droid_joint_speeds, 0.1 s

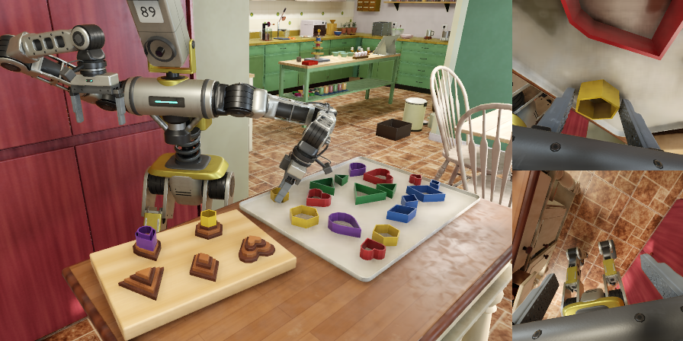R joints 127 36 -90 111 -54 98 -102, 325 -106 252, 0 0 -100, 0 -100 0, 110. L joints 121 118 -119 123 104 -93 99, 233 380 24, -1 -44 -90, 100 -2 0, 60. Torso joints 401. Base. Camera 1271 460 546, -91 -13 -40, -15 99 1

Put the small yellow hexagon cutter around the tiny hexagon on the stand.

[0.00, 0.00, 0.00, 0.00, 0.00, 0.00, 0.00, 0.00, 0.00, 0.00, 0.00, 0.00, 0.00, 0.00, 0.00, 0.60, 0.000, 0.000, 0.000, 0.00]
